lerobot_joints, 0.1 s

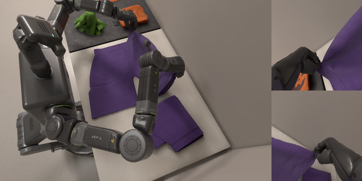R joints 123 37 -93 99 65 -76 66, 614 -130 1030, 22 0 -98, 98 -1 22, 0, tips 14 51 120, 24 56 126, 3 58 126, -12 49 122, -28 51 110. L joints 97 68 -74 117 58 -70 51, 554 291 938, 21 0 -98, -98 2 -21, 0, tips 16 -45 122, 22 -57 126, 3 -53 125, -13 -49 122, -28 -50 110. Torso joints 172. Base. Camera 286 -447 1682, 16 39 -91, 94 -35 2
{"right_j1.pos": 123.5, "right_j2.pos": 36.6, "right_j3.pos": -92.6, "right_j4.pos": 98.8, "right_j5.pos": 65.1, "right_j6.pos": -75.8, "right_j7.pos": 66.4, "right_grip.pos": 0, "right_thumb_x.pos": 13.7, "right_thumb_y.pos": 50.9, "right_thumb_z.pos": 119.9, "right_index_x.pos": 23.8, "right_index_y.pos": 56.3, "right_index_z.pos": 126.0, "right_middle_x.pos": 2.5, "right_middle_y.pos": 58.0, "right_middle_z.pos": 126.2, "right_ring_x.pos": -12.5, "right_ring_y.pos": 48.8, "right_ring_z.pos": 121.7, "right_little_x.pos": -27.6, "right_little_y.pos": 51.0, "right_little_z.pos": 109.5, "left_j1.pos": 97.4, "left_j2.pos": 67.7, "left_j3.pos": -73.5, "left_j4.pos": 117.2, "left_j5.pos": 57.9, "left_j6.pos": -70.2, "left_j7.pos": 51.3, "left_grip.pos": 0, "left_thumb_x.pos": 15.7, "left_thumb_y.pos": -45.5, "left_thumb_z.pos": 122.1, "left_index_x.pos": 21.9, "left_index_y.pos": -57.5, "left_index_z.pos": 126.1, "left_middle_x.pos": 3.1, "left_middle_y.pos": -52.6, "left_middle_z.pos": 124.6, "left_ring_x.pos": -12.6, "left_ring_y.pos": -49.0, "left_ring_z.pos": 121.9, "left_little_x.pos": -28.0, "left_little_y.pos": -50.4, "left_little_z.pos": 109.6, "t1.pos": 171.5, "forward.pos": 0.0, "left.pos": 0.0, "turn_left.pos": 0.0}

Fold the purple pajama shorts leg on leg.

{"right_j1.pos": 127.8, "right_j2.pos": 39.3, "right_j3.pos": -92.5, "right_j4.pos": 106.4, "right_j5.pos": 66.3, "right_j6.pos": -79.0, "right_j7.pos": 70.5, "right_grip.pos": 0, "right_thumb_x.pos": 19.7, "right_thumb_y.pos": 74.8, "right_thumb_z.pos": 104.9, "right_index_x.pos": 19.5, "right_index_y.pos": 34.8, "right_index_z.pos": 115.9, "right_middle_x.pos": 4.5, "right_middle_y.pos": 45.0, "right_middle_z.pos": 119.7, "right_ring_x.pos": -12.5, "right_ring_y.pos": 49.2, "right_ring_z.pos": 121.7, "right_little_x.pos": -27.5, "right_little_y.pos": 51.0, "right_little_z.pos": 109.5, "left_j1.pos": 98.2, "left_j2.pos": 70.9, "left_j3.pos": -72.4, "left_j4.pos": 122.2, "left_j5.pos": 57.9, "left_j6.pos": -71.0, "left_j7.pos": 53.2, "left_grip.pos": 0, "left_thumb_x.pos": 20.1, "left_thumb_y.pos": -75.4, "left_thumb_z.pos": 104.7, "left_index_x.pos": 19.7, "left_index_y.pos": -34.7, "left_index_z.pos": 115.7, "left_middle_x.pos": 4.4, "left_middle_y.pos": -44.2, "left_middle_z.pos": 119.8, "left_ring_x.pos": -12.6, "left_ring_y.pos": -49.7, "left_ring_z.pos": 121.9, "left_little_x.pos": -27.9, "left_little_y.pos": -50.3, "left_little_z.pos": 109.6, "t1.pos": 170.3, "forward.pos": 0.0, "left.pos": 0.0, "turn_left.pos": 0.0}
